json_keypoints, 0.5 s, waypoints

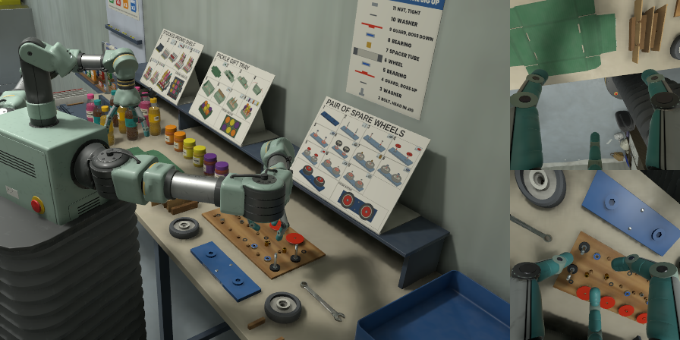R 382 -459 129, -8 0 -100, 37 93 -3, 60, tips 0 -45 146, 30 17 137, -30 17 137. L 479 191 250, 0 0 -100, 0 -100 0, 142, tips 0 82 147, 71 -41 147, -71 -41 147. Base. Camera -640 -1026 923, 76 46 -46, 54 -84 4
{"right": {"points": [391.8, -458.9, 248.6, 367.2, -495.8, 130.2, 397.0, -421.8, 127.9], "thumb": [0.0, -44.6, 145.8], "index": [30.0, 17.2, 137.3], "middle": [-30.0, 17.1, 137.3]}, "left": {"points": [479.0, 191.0, 369.7, 478.8, 110.1, 249.6, 478.8, 272.2, 249.9], "thumb": [0.0, 82.0, 146.6], "index": [71.1, -41.0, 146.5], "middle": [-71.1, -41.0, 146.5]}, "base": [0.0, 0.0, 0.000]}

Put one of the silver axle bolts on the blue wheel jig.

{"right": {"points": [380.1, -488.4, 188.4, 374.7, -513.3, 68.5, 385.1, -464.2, 68.3], "thumb": [0.0, -25.7, 132.8], "index": [19.0, 10.6, 132.1], "middle": [-19.0, 10.5, 132.1]}, "left": {"points": [479.0, 191.1, 369.8, 478.8, 110.3, 249.7, 478.8, 272.4, 249.9]}, "base": [0.0, -0.1, 0.000]}
